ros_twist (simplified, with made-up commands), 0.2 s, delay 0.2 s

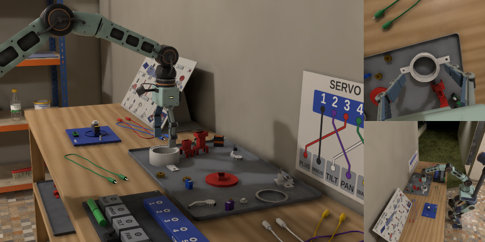R 653 14 84, -1 0 -100, 0 100 0, 116. Base. Camera 95 -1373 540, 39 88 -25, 91 -40 1

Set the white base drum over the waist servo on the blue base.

twist: {linear: {x: 0.000, y: 0.000, z: 0.000}, angular: {x: 0.01, y: 0.01, z: 0.04}}
gripper: {position: 0.116}
cmd_vel: {linear: {x: 0.000, y: 0.000}, angular: {z: 0.00}}
